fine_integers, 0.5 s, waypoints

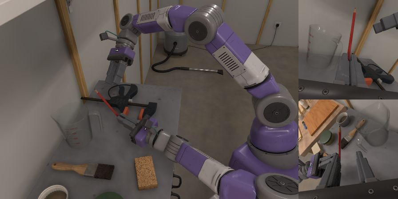R 373 -584 225, 67 43 -61, 26 -90 -36, 34. L 405 -476 136, 34 -94 2, -93 -33 17, 5. Camera 631 32 685, -43 -63 -65, -82 57 -2
37331,-58360,22529,-24775,-1355,-10623,3387,40471,-47633,13554,14928,-8666,13460,535

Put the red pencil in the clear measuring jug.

41873,-55348,23686,-23796,1171,-9843,3387,41111,-47497,13728,14742,-8789,13653,0
